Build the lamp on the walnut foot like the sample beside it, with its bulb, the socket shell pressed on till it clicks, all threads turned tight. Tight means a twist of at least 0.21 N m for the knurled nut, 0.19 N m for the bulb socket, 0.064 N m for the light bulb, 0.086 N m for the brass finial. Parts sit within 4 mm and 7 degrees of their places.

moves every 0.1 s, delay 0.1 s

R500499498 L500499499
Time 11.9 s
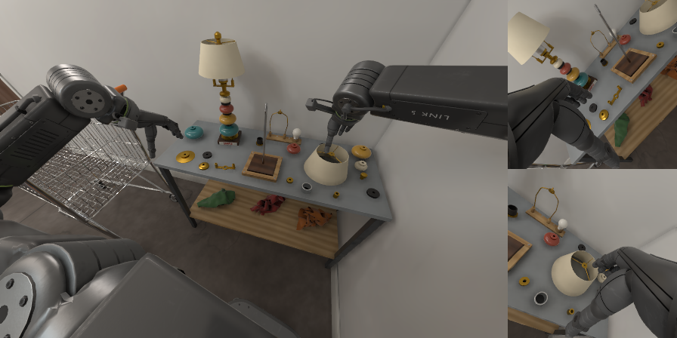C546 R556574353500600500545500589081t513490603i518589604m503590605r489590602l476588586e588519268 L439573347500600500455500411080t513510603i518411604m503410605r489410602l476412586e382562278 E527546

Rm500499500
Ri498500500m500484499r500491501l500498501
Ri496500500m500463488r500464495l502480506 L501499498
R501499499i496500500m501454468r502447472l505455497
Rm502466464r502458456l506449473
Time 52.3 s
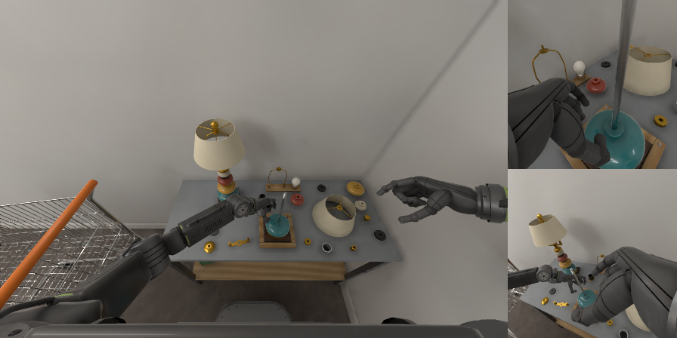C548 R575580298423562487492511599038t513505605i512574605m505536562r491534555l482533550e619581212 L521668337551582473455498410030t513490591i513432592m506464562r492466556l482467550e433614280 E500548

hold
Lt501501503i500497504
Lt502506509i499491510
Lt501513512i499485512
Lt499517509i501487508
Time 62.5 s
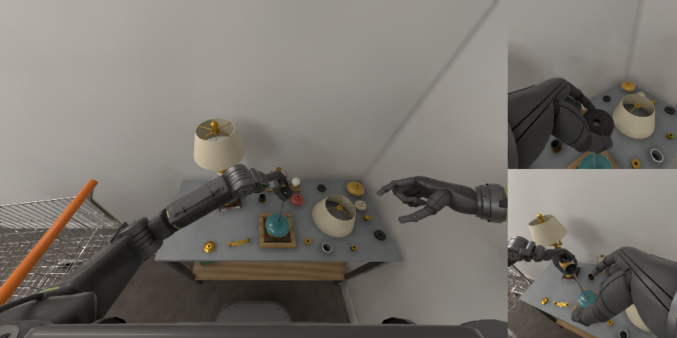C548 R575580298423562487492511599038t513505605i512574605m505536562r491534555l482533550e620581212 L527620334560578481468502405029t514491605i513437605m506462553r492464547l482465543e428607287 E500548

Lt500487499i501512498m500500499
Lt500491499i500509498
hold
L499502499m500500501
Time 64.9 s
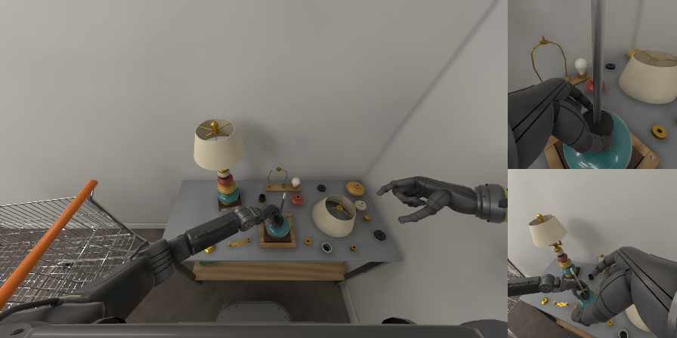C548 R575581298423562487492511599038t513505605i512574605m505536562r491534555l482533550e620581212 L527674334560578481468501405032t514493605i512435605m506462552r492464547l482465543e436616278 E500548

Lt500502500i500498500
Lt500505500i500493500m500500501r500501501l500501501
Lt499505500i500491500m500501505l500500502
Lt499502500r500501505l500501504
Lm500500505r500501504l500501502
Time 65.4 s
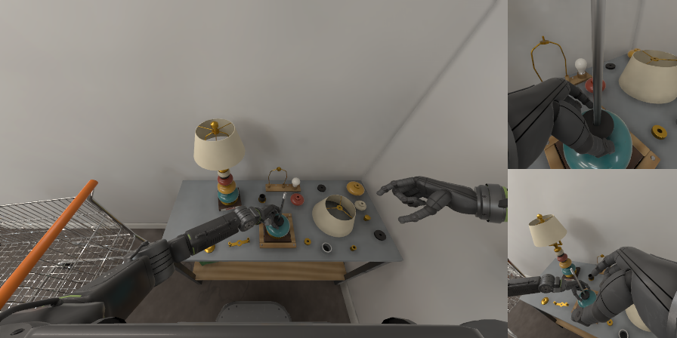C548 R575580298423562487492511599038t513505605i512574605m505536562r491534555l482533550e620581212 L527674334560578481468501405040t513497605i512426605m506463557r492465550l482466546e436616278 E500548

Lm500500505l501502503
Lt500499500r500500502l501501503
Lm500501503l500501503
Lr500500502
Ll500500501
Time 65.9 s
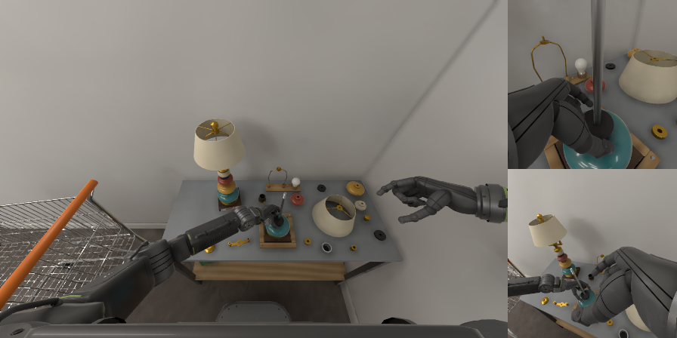C548 R575581298423562487492511599038t513505605i512574605m505536562r491534555l482533550e620581212 L527674334560578481468501405039t513496605i512426605m506464562r492466555l482467550e436616278 E500548

Lr500500502
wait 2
Rt500498500i500502500
Rt500494500i500507500
Rt500489499i500512499
Rt500487499i500512499
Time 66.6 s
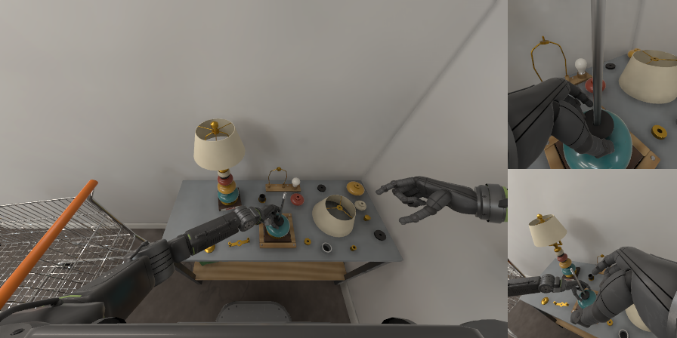C548 R575581298423562487492511599047t512499605i512581605m505536562r491534555l482533550e620581212 L527674334560578481468501405039t513496605i512426605m506464562r492466555l482467550e436616278 E500548

hold
hold
hold
hold
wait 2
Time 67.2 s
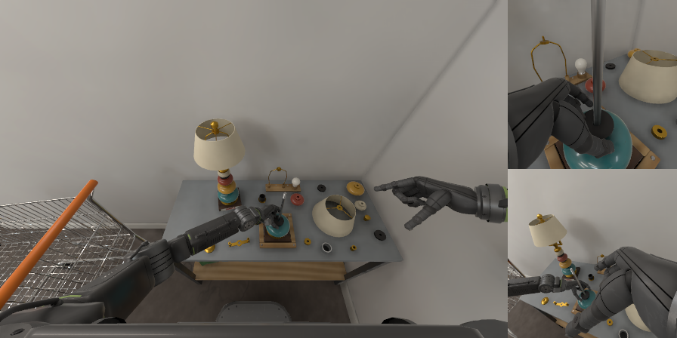C548 R575581298423562487492511599059t512490603i512587605m505536562r491534555l482533550e620581212 L527674334560578481468501405039t513496605i512426605m506464562r492466555l482467550e436616278 E500548

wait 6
R500500501501500499500t500502500i500499500 L497497500
R506504511502499497500t500509500i500494500 L489487502
R513510524504498494500t500512496i500489493 L479474504
R521515538506496491500t500514489i500489490 L468462504
R527519548508496489500t500511488i500491487 L461455500500502501500
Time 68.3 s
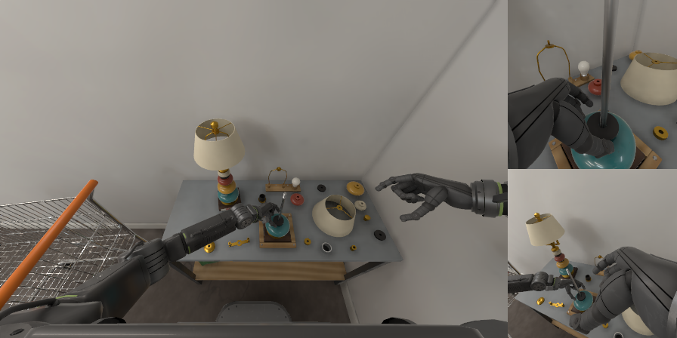C548 R580584306427567487489507599036t513506597i513572597m505536562r491534555l482533550e622579217 L521666336560578482469502405039t513496605i512426605m506464562r492466555l482467550e430615278 E500548

R531521553509497488500t500505499i500497500 L454451493500503502500
R533520555508500489500t500500498i500501498e515468537 L450449486500504503500e441473498
R535518555507504490500t500502498i500500499e512471536 L447449481501505503500
R536515555505509493500t500507497i501491496m500500499r500500499l500500499e508479538 L446449478501506503500
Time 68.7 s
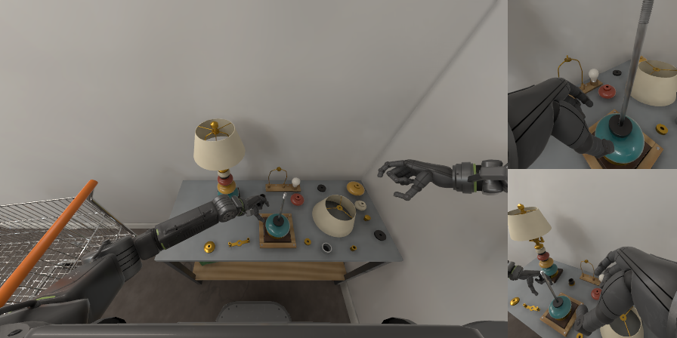C548 R590590323434575492489501599031t513510593i513570594m505536562r491534555l482533550e627570228 L505651332556580480465501406039t513496605i512426605m506464562r492466555l482467550e413608277 E500548

R538510555503514496500t500499499i500499498m500500501r500500501l500500501e505480536 L446449478500506504500
R538507554501519499500t500500499i500501500m500500501r500500501l500500501e505470534 L448450479500506504500
R534503546500520501500t500498498i500503498e504462528 L456456482500505503500
R529500536499519502500 L464463485
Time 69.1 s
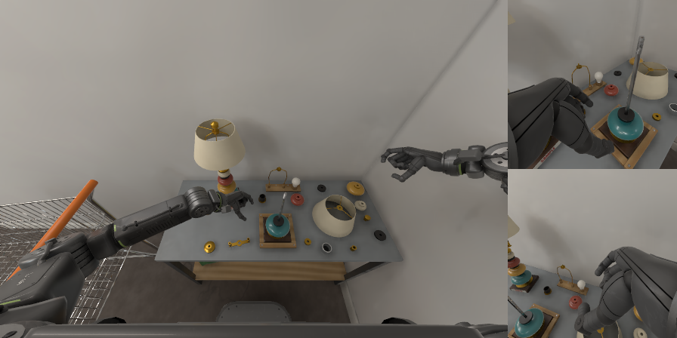C548 R602593340434575504506500600030t513510591i513569592m505536563r491534556l482533551e629561239 L490636326552583478460501408039t513496605i512426605m506464562r492466555l482467550e396596274 E500548

R526497528499518503500i500500499e499502515 L471469488500503501500e480480492
R524497525499518503500e495527514 L474471490500503500500e477473491
R526497531499521505500 L470464490500503500500e475467489
R528496540498526507500 L465453491500503499500
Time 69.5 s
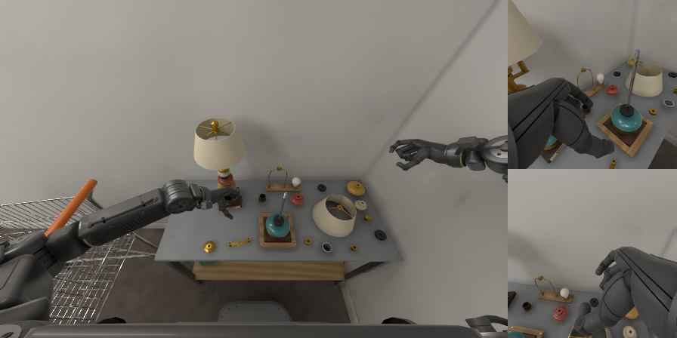C548 R610592347433573514523502597030t513510591i513569592m505536563r491534556l482533551e628563244 L482627324551583477458501409039t513496605i512426605m506464562r492466555l482467550e388587270 E500548

R533497546499531507500 L461444493499503498500
R536498549499534505500 L461437495499503496500
R539501551500534501500 L464433497498502494500
R540503551499533497500 L468431500498501493500
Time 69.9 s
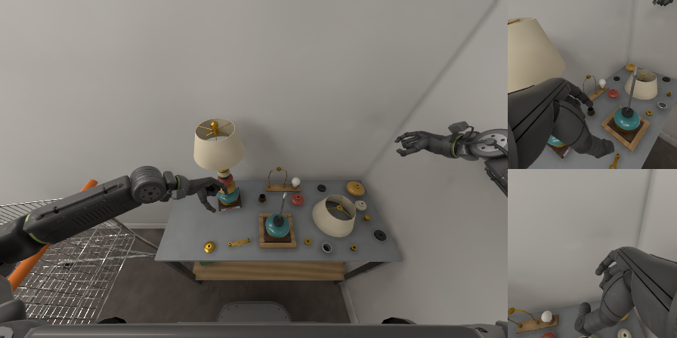C548 R623592365439570537557506582030t513510591i513569592m505536563r491534556l482533551e625571254 L470606322553581475456501410039t513496605i512426605m506464562r492466555l482467550e379574264 E500548

R540506551498531493500 L473429504498501491500
R538509550496529489500 L477428508498500489500
R532509543495525488500 L482427512498499488500
R525508534495519489500 L485426514497499487500
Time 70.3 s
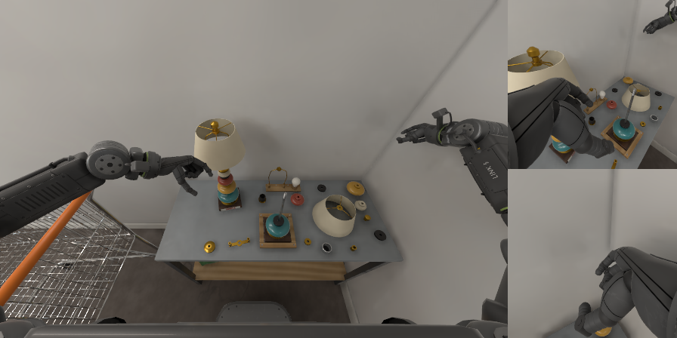C548 R635595380458577549578503562030t513510591i513569592m505536563r491534556l482533551e618574269 L463584324561574474457504410039t513496605i512426605m506464562r492466555l482467550e375565260 E500548

R516505521496513492500 L488427516497499486500
L490429515497499486500
L492439513498499487500
L494451510499499490500
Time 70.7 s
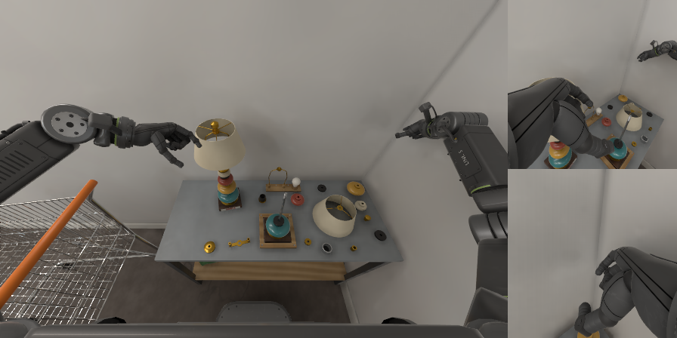C548 R639597384466580550583500556030t513510591i513569592m505536563r491534556l482533551e614574276 L460565329570565472458507409039t513496605i512426605m506464562r492466555l482467550e376563263 E500548

L496468506499499493500e503496509
hold
hold
hold
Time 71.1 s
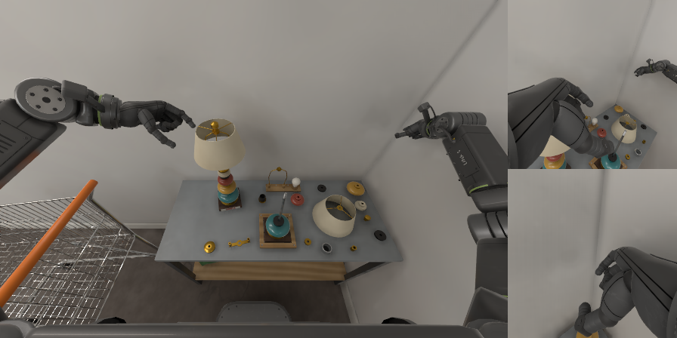C548 R639597384467580550583500555030t513510591i513569592m505536563r491534556l482533551e614574277 L460557331574561472459508409039t513496605i512426605m506464562r492466555l482467550e377562265 E500548

R499499499
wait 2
R499501499 L500501499
R499504499e498507502 L499504499e501506502
R499508499e498512502 L499509499e501510502
R499513498e498517502 L499514499e501516502
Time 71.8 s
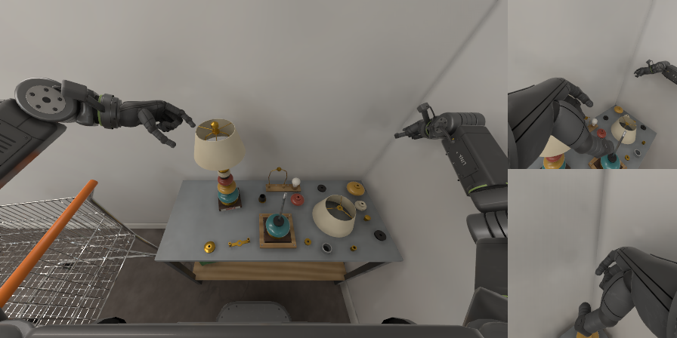C548 R639597385467580550583500555030t513510591i513569592m505536563r491534556l482533551e614575277 L460557331574561472459508409039t513496605i512426605m506464562r492466555l482467550e377562265 E500548

R500517499e499520502 L500519499e501520502
R500523498e499524501 L500524498e501525502
R500528498e499528501 L500528498e501529501
R500532498e499531501 L499532498e500531500
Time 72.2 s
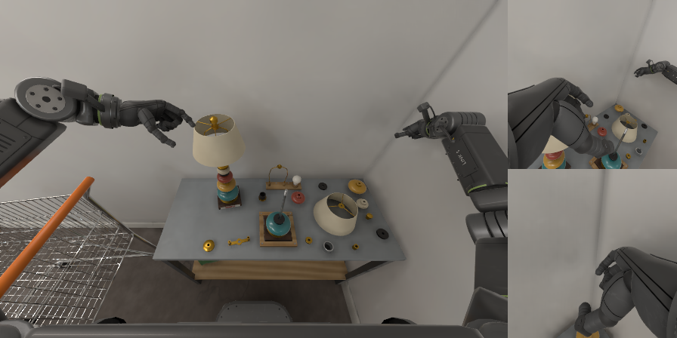C548 R639597384467580550583500555030t513510591i513569592m505536563r491534556l482533551e614575277 L460557331574561472459508409039t513496605i512426605m506464562r492466555l482467550e377563265 E500548

R499535499e498532501 L499535499e500532500
R499535499e498532501 L499535499e500532500
R499532499e498531501 L500532499e501531501
R499529499e499530501 L500529499e501530501
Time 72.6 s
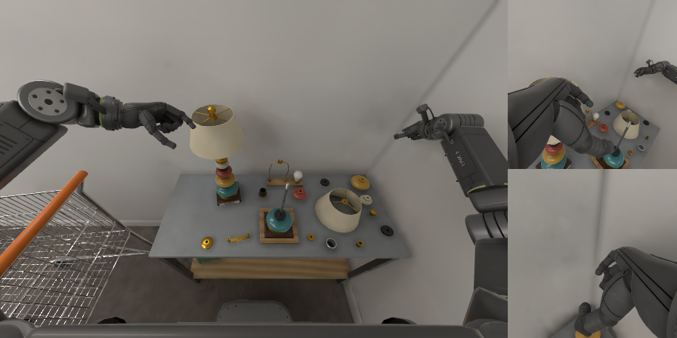C548 R639598385467580550583500555030t513510591i513569592m505536563r491534556l482533551e614576277 L460558331574561472459508409039t513496605i512426605m506464562r492466555l482467550e377563265 E500548

R500528498e499530501 L500528498e501530502
R500528498e499530501 L499529498e501531502
R500529498e499530501 L499530498e501531502
R499528499e499530502 L499529499e501531502
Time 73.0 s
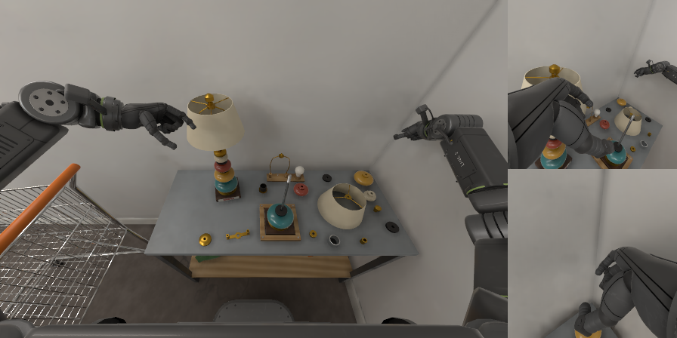C548 R639598384467580550583500555030t513510591i513569592m505536563r491534556l482533551e614576277 L460558331574561472459508409039t513496605i512426605m506464562r492466555l482467550e377563265 E500548

R499529499e499530502 L500529499e501531502
R499529499e499531502 L500529499e501531502
R500530499e499532502 L500531499e501532502
R500531499e499532502 L500531499e501532501
